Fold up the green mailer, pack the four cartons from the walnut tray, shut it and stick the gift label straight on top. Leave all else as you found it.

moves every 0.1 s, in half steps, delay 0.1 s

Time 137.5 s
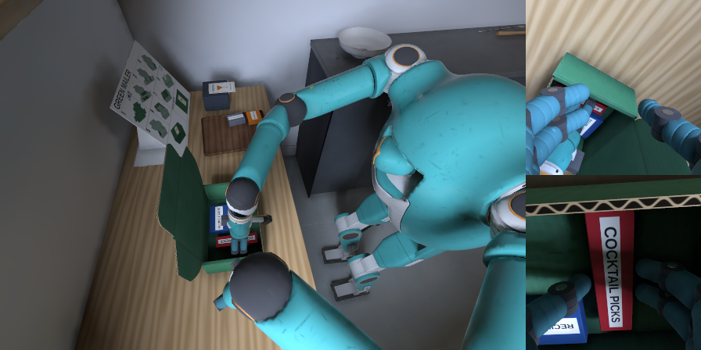C553 R477674319486599498514500401038t500472646i512527647m488527647e515614389 L486635280483596523422501437040t500529646i512472647m488472647e558601230

hold
R500486500
R500460500
R500426504t500492500i500508500m500508500
R503396514t500489500i500511500m500511500
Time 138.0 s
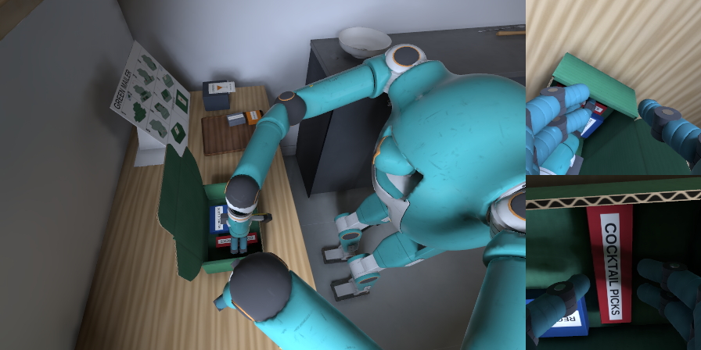C553 R477668319486599498514500401039t500471646i512528647m488528647e514610390 L486635280483596523422501437040t500529646i512472647m488472647e558601230

R507402528
R507442543
R508482554501498498500
R507496560
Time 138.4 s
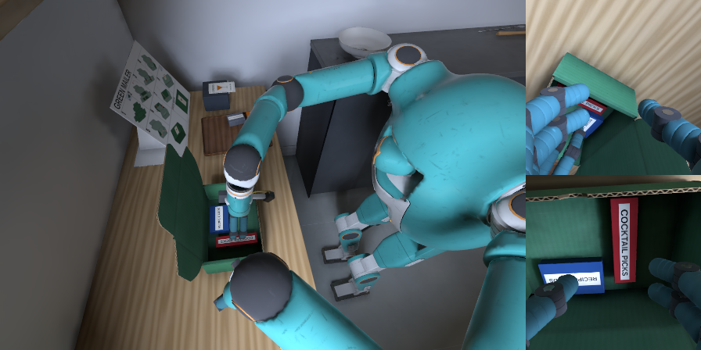C553 R479652328486599498514500401060t500461646i512538647m488538647e511605400 L486635280483596523422501437040t500529646i512472647m488472647e558601230

R507500567500496500500t500499500
R508500576e497502578
R509500584500498500500e502500586
R508502593501498498500e507502590
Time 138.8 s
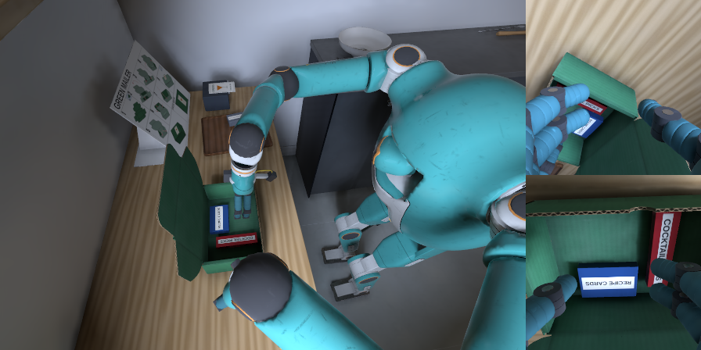C553 R480652342485599497516499401061t500460646i512538647m488538647e511606417 L486635280483596523422501437040t500529646i512472647m488472647e558602230

R507500601501496498500
R507502607
R508500616502498501500
R508500622502498501500
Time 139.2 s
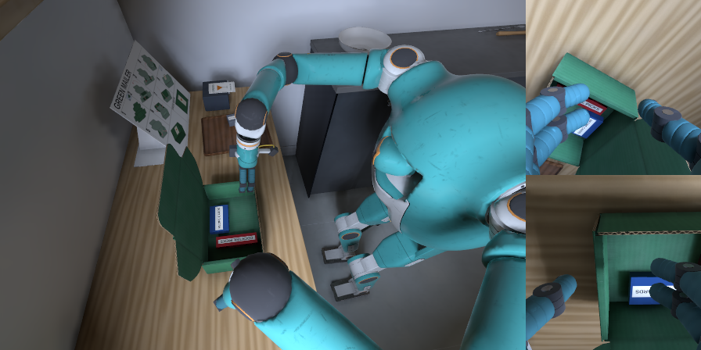C553 R482652367486599497518500402061t500460646i512538647m488538647e516606439 L486635280482596523422501437040t500529646i512472647m488472647e558602230

R509500631501496498500
R510502640
R509502648500498500500
R508500657500496500500e596456610
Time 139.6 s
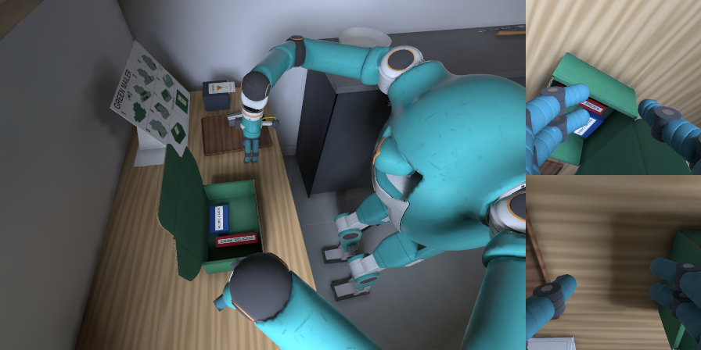C553 R484652393486599497520499402061t500460646i512538647m488538647e530603463 L486635280482596523422501437040t500529646i512472647m488472647e558602230

R509500665e604442599
R510500672
R511502683503498499500
R510498691502496501500
